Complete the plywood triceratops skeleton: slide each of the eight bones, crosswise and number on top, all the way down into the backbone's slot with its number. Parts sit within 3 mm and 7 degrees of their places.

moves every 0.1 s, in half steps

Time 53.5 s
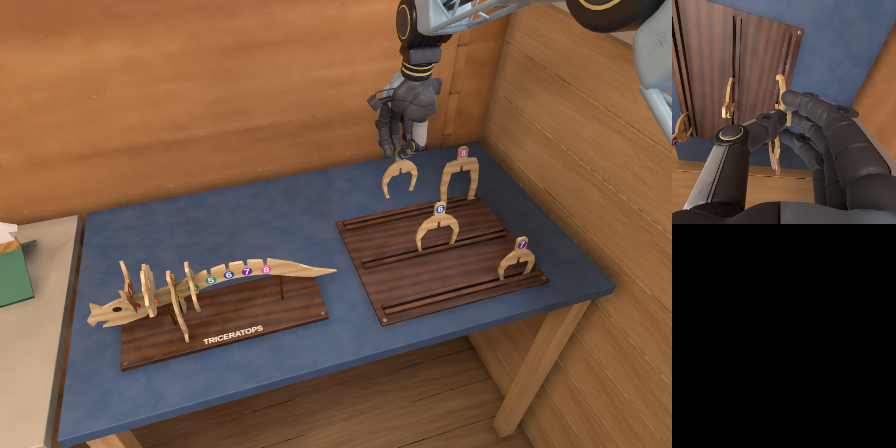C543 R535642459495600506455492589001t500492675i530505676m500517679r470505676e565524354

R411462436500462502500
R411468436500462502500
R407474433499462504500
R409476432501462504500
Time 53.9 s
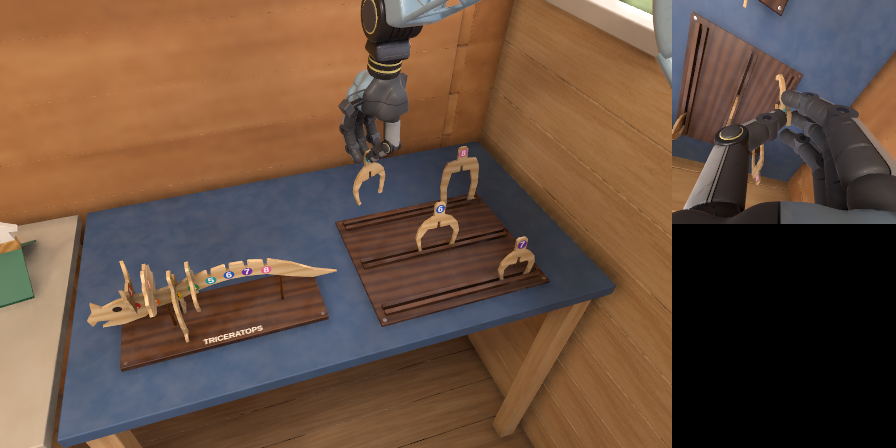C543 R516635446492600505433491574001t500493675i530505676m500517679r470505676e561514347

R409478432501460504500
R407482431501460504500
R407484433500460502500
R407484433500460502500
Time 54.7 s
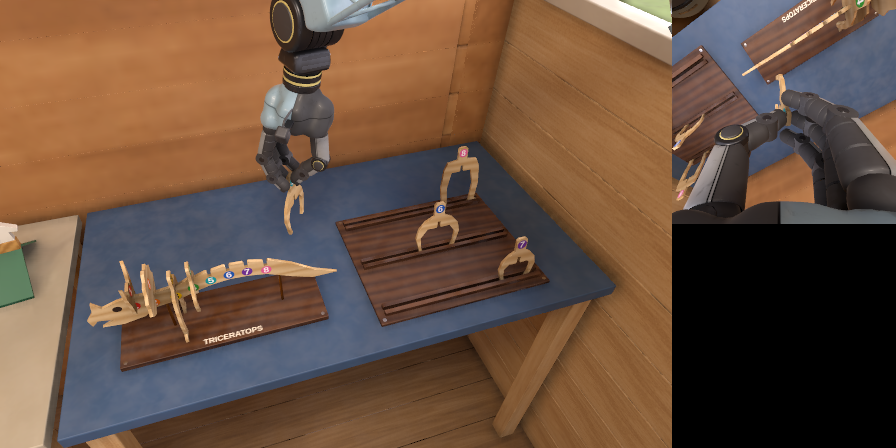C543 R480628420486599502405486530001t500493675i530505676m500517679r470505676e552506337

R407482431499460504500
R407482433502460502500
R407488433502462502500
R405498431501462504500
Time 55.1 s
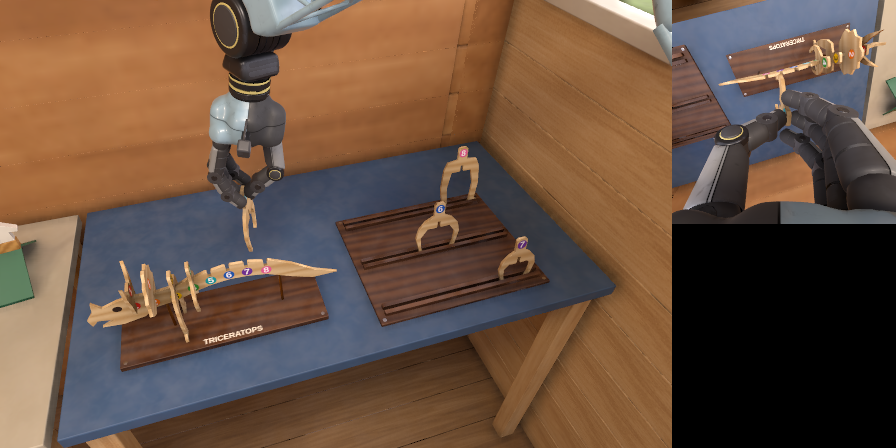C543 R458624404484599498401484498001t500493675i530505676m500517679r470505676e546506334

R414522437499464504500t500507497m500488496
R425548444499466504500
R447572462500476502500
R469578477502488502500
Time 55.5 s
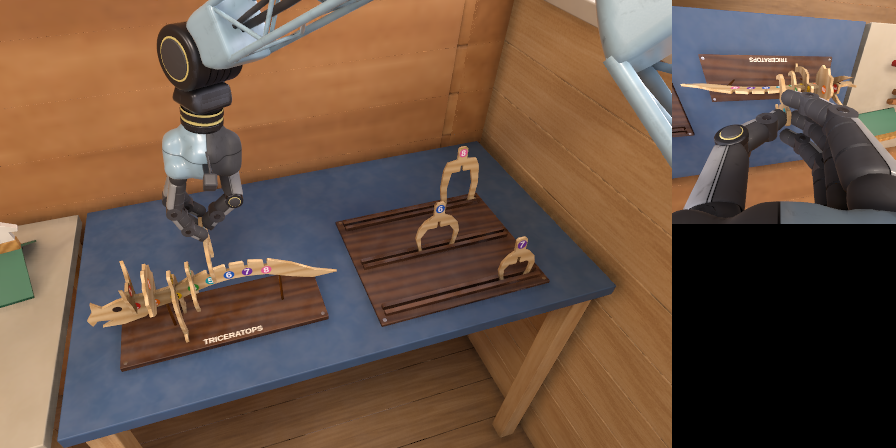C543 R443633392483598494405482476001t500492675i530505676m500516679r470505676e538512336

R489562492502496502500
R498540498
R502518500
R500506500500500500500
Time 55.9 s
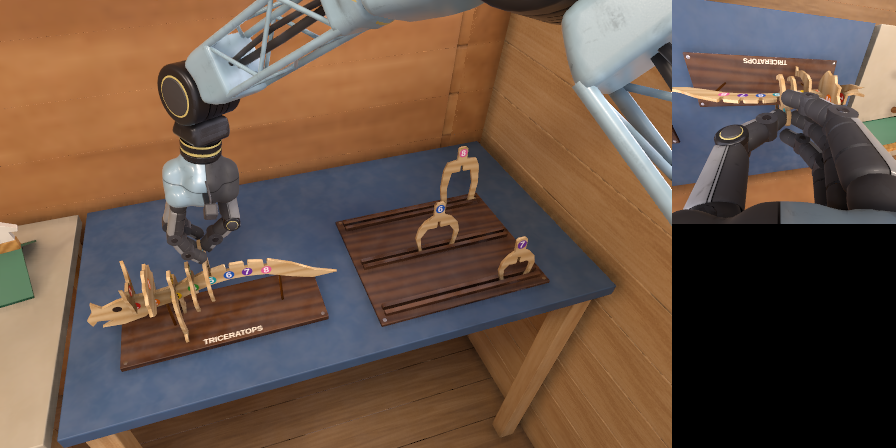C543 R441642391483598494405482474001t500492675i530505676m500516679r470505676e536517338

hold
hold
R502500500
R504502501
R506506501500500502500
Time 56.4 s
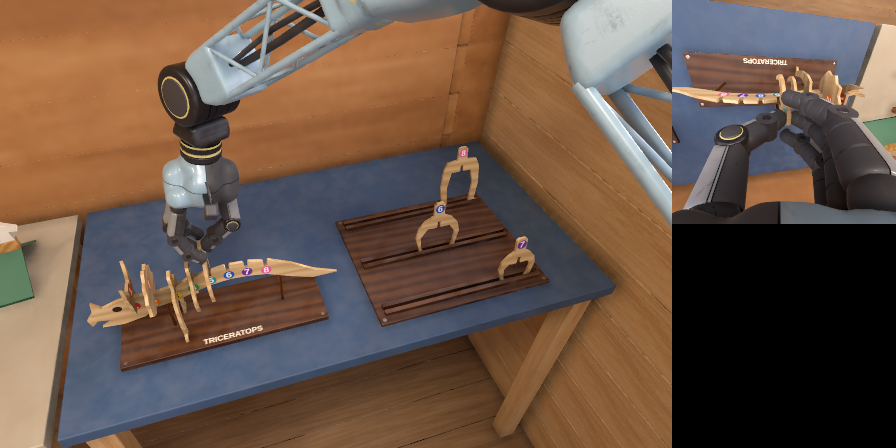C543 R441643391483598494405482474001t500492675i530505676m500516679r470505676e536517338

R506508501
R504510501
R502512500
R500512500
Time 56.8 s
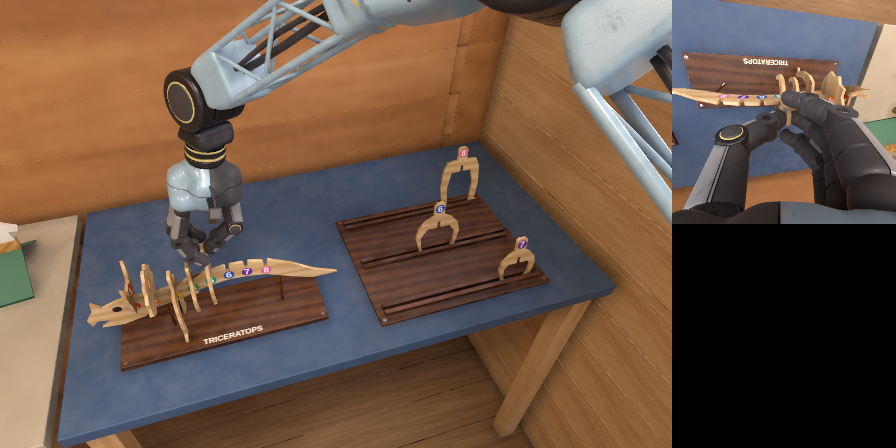C543 R442645391482598494405481474001t500492675i530505676m500516679r470505676e536518339

R500512500
R500510500
R500512500
R500512500
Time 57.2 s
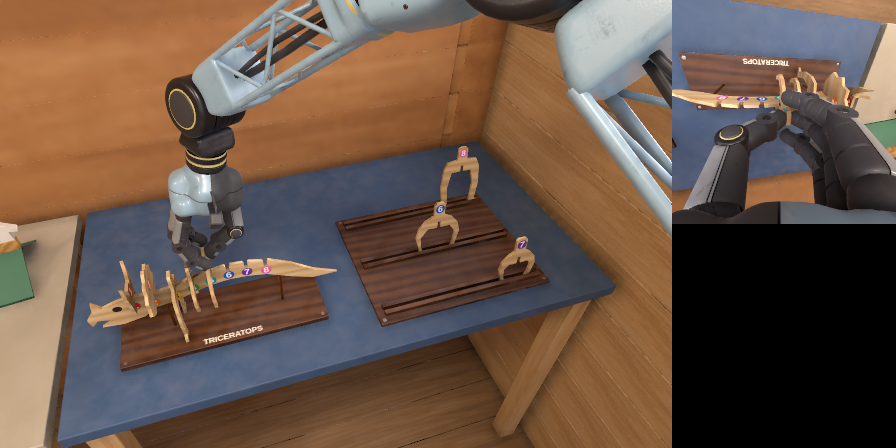C543 R442647391482598494405481474001t500492675i530505676m500516679r470505676e536519339

R500512498
R502512498
R502512500
R500512500
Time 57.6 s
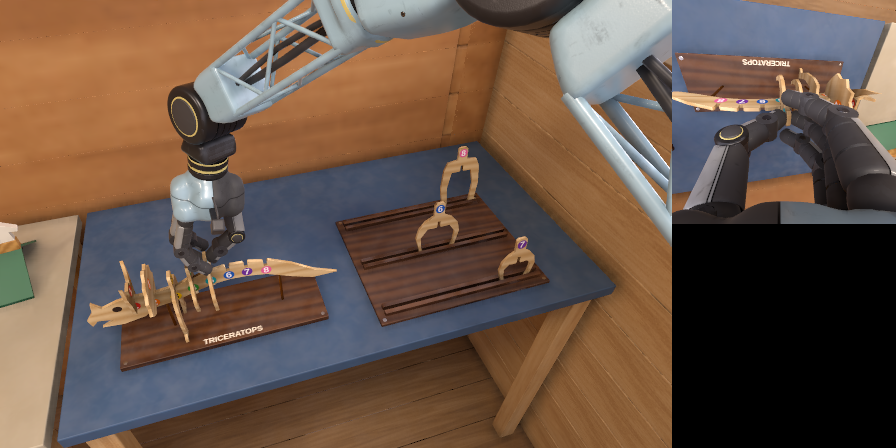C543 R442649391482598494405481474001t500492675i530505676m500516679r470505676e536520340

R500510500
hold
hold
Rm500487495
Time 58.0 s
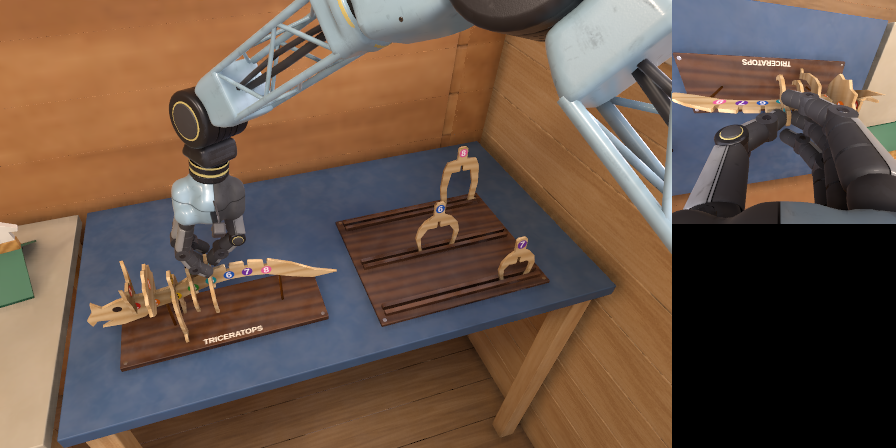C543 R442651391482598494405481474001t500492675i530505676m500516679r470505676e535521340

hold
Rt500504498m500492497
R500500500t500501500m500498500
R500502500t500499500m500501500
Ri500501500r500501500
Rt500499499i500502500m500501499r500502500
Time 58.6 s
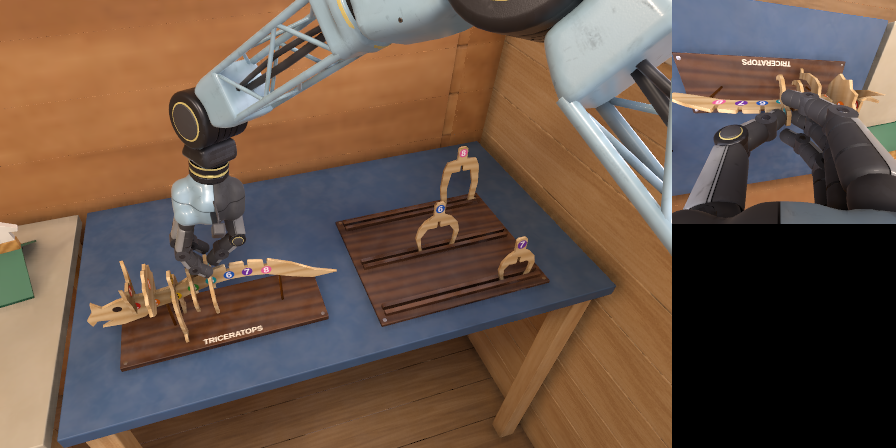C543 R442651391482598494405481474004t500491675i530505676m500518679r470505676e535521340

R500496500t500499500
R500490500t500496500i500505500m500504500r500505500
R500476500t500489500i500509501m500507500r500509501
R504464501t500486501i500513502m500509500r500513502
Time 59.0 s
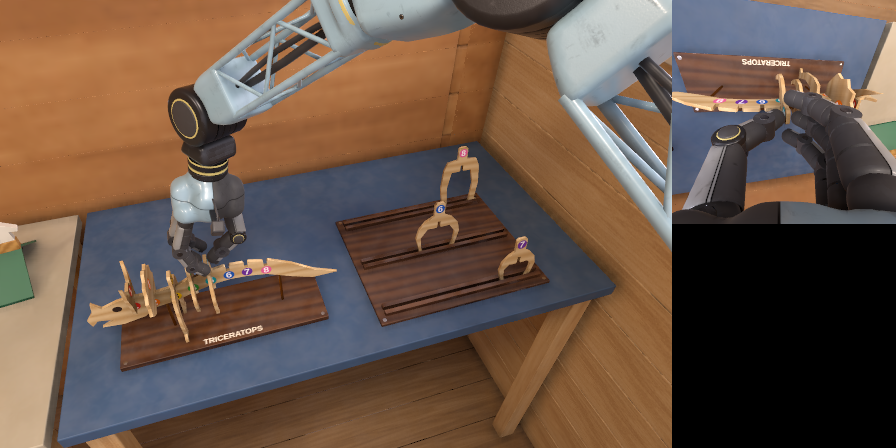C543 R442649391482598494405481474010t500488675i530510676m500521679r470510676e536520340

R516458504500504500500t500487501i500513502r500513502
R532464513500512498500
R561478527498524498500m500500499r500505501
R586492535497534495500i500503500
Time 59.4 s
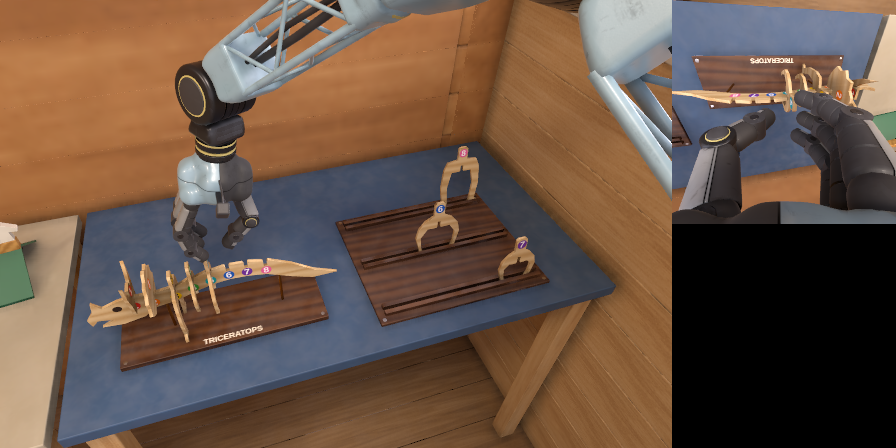C543 R448642394482598496403482482029t500475676i530522678m500528678r470522678e540514338

R599502541497538495500m500497500
R601504542499540496500i500501500r500501500
R599506541499540496500m500497500
R601506543497540495500m500498500
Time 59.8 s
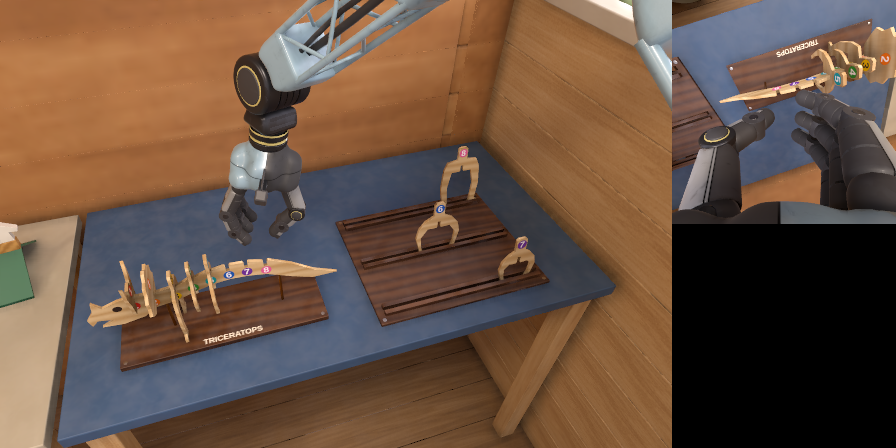C543 R469643402484599499402484510027t500475676i530523678m500525678r470523678e548508338

R601508544497540495500
R601506544497540495500
R601506542499538496500
R601506543499538496500
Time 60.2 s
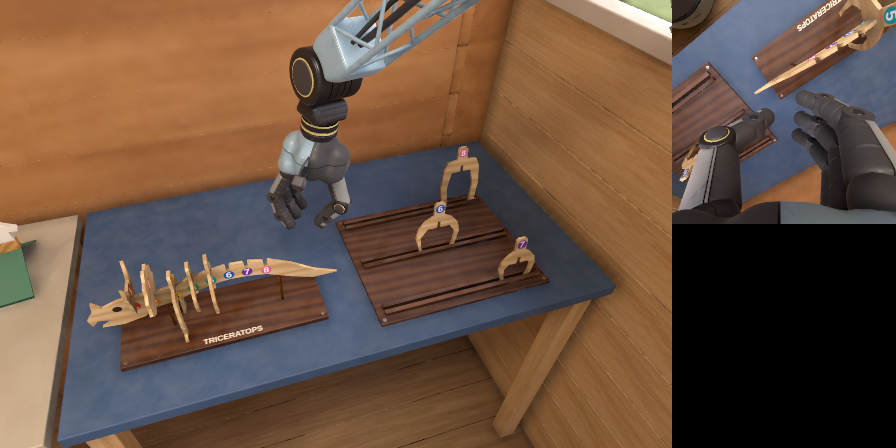C543 R489645411487599501408487537025t500475676i530523678m500524678r470523678e555506338

R599506543499540494500
R599506543497540493500
R599506541497540495500
R601506543499538496500
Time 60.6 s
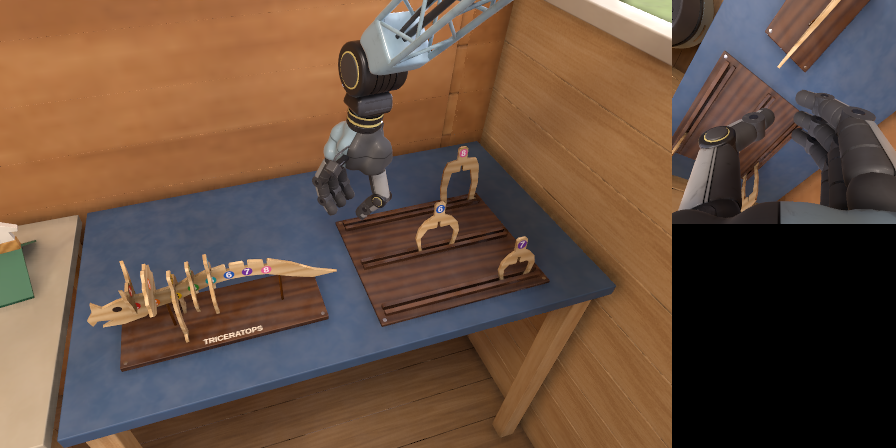C543 R510646420491600502422491562025t500475676i530523678m500524678r470523678e560505340

R601506544499538496500
R601506543499540496500
R599506543499540496500
R601506542499540496500
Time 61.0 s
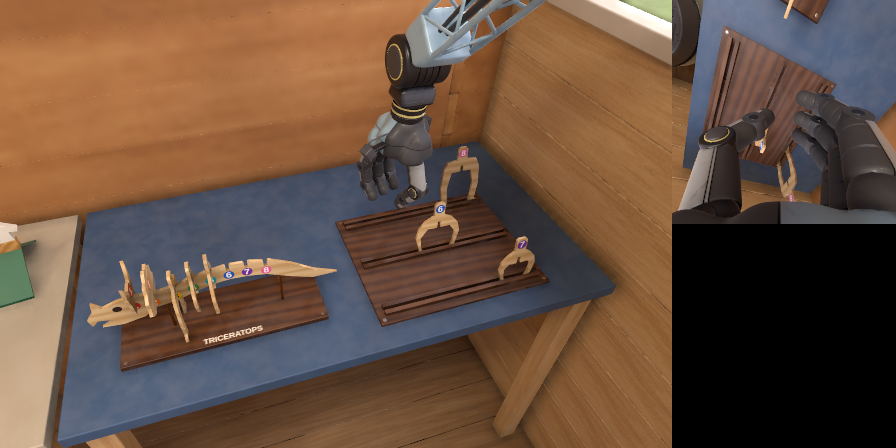C543 R530647429494600503442494581025t500475676i530523678m500524678r470523678e565506342

R599506541497538493500
R597510541497538493500
R587516537499534496500e509522518
R573520527500528498500
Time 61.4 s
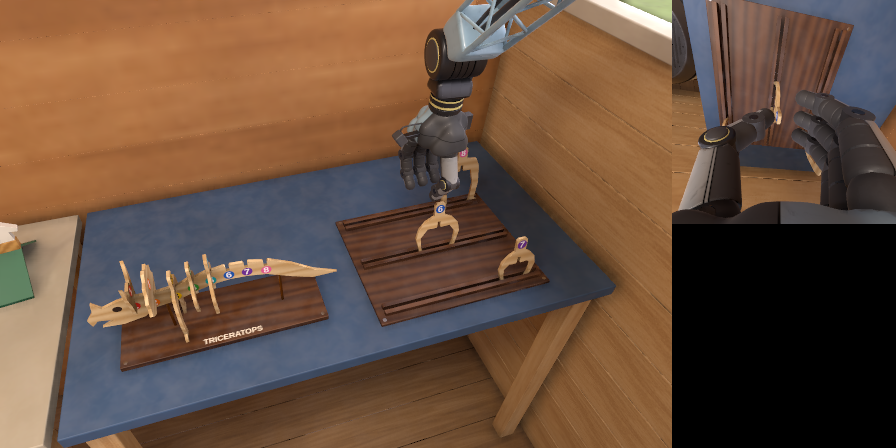C543 R548649437498600502463497593025t500475676i530523678m500524678r470523678e569510346

R542524514500516498500
R518524505500508498500
R504514501
R500504498
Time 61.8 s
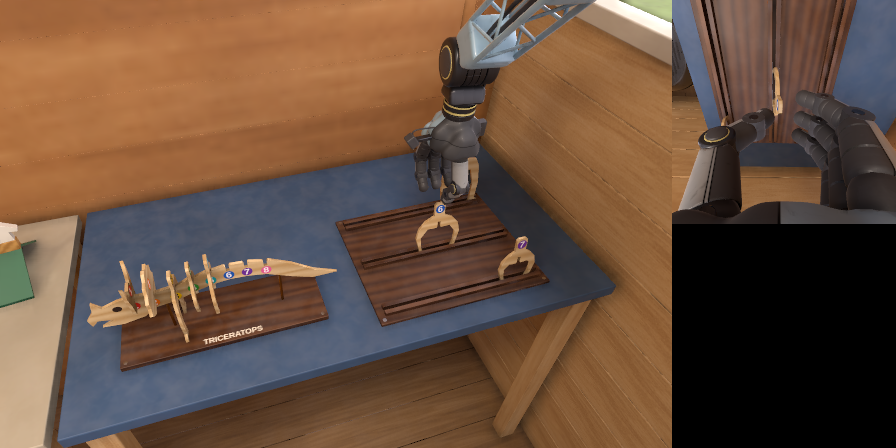C543 R556654439499600502473498596025t500475676i530523678m500524678r470523678e570513348

hold
hold
R500510498502500500500t500503500i500498500m500497500r500498500
R501520494504500501500t500506500i500495500m500495500r500495500
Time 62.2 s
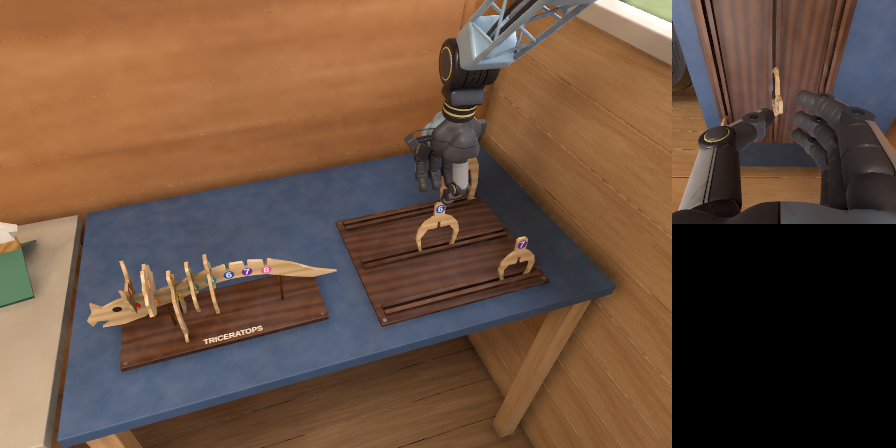C543 R556654439499600503473497596025t500475676i530523678m500523678r470523678e570513348

R501532492504500503500m500495500
R501536492504500503500t500506500i500495500m500495500r500495500
R503532492t500506500i500495500m500495500r500495500
R503522492t500506500i500495500m500495500r500495500
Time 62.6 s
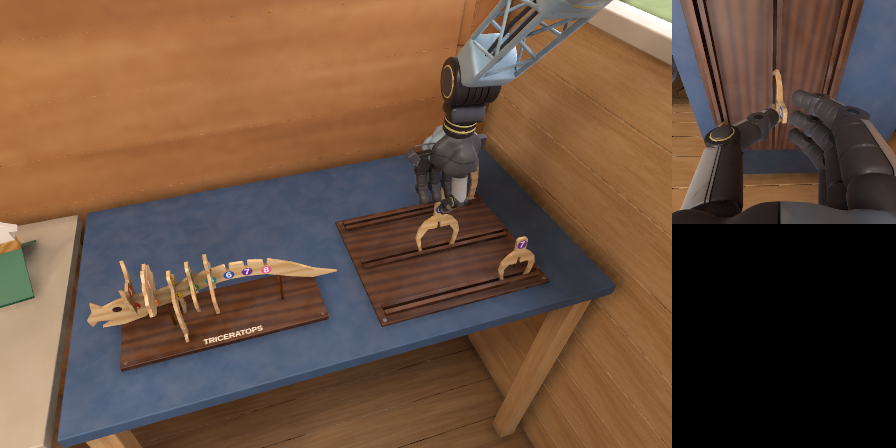C543 R556661438498600505473495596012t500482676i530518678m500517678r470517678e570514349

R501510494t500506500i500495500m500495500r500495500
R503502494t500506500i500495500m500495500r500495500
R503498494t500506500i500495500m500495500r500495500
Rt500501500i500495500m500499500r500495500
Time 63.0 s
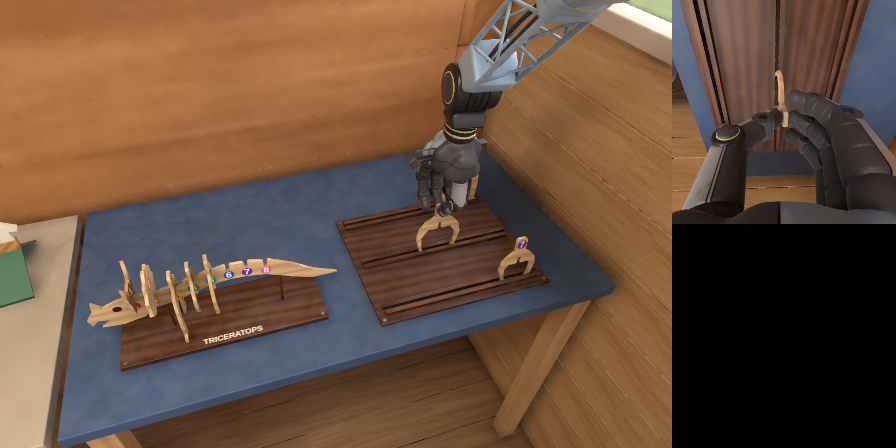C543 R557662436498600505473494596003t500487677i530512678m500514679r470512678e570514349

R501500496t500500499i500495500r500495500
R500500498t500505497i500499499m500496498r500499499
Rt500510496i500499498m500494497r500498498
Rt500514495i500497498m500492497r500497498
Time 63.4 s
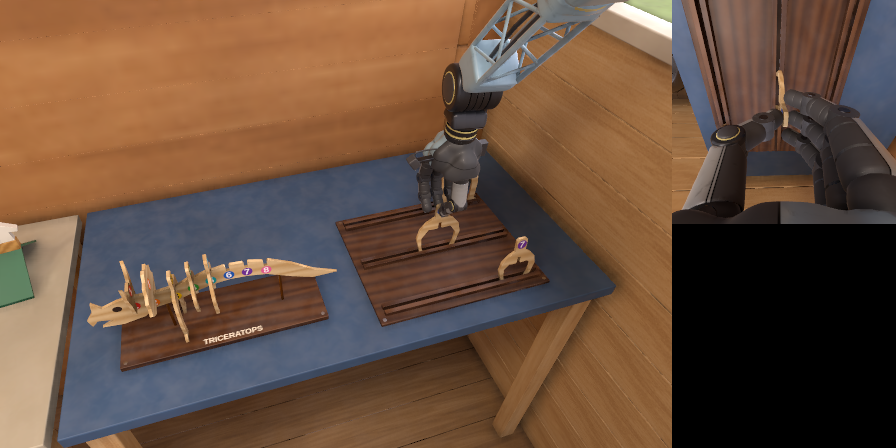C543 R557662436498600505473494596003t500487676i530508678m500513679r470508678e570514349

Rm500491497
Rt500510495
R500498500t500509496m500488496
R500484502m500487496r500499500
